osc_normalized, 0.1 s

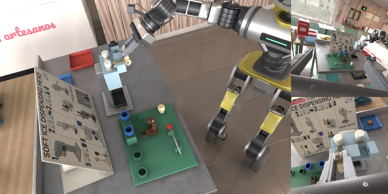R 497 -400 298, 67 -41 -62, -51 -86 1, 15. L 348 337 395, 59 -80 -7, -80 -60 8, 110. Camera 895 131 833, -41 -48 -78, -66 75 -11

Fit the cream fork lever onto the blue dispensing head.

[0.002, -0.010, -0.001, 0.000, 0.000, 0.000, 1.00, 0.000, 0.000, 0.000, 0.000, 0.000, 0.000, -1.00]
